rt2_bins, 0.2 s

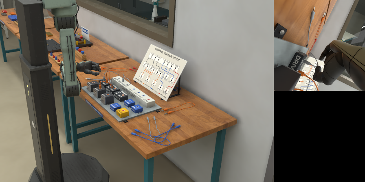R 397 233 108, 72 -64 -25, 66 75 -1, 13, tips 22 33 129, 23 79 131, 8 52 89, -13 49 80. Base. Camera -572 -1848 1078, 47 76 -44, 85 -52 1

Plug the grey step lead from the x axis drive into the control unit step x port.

0 123 134 143 133 135 129 226 128 128 128 128 128 128 128 128 128 128 128 128 128 128 128
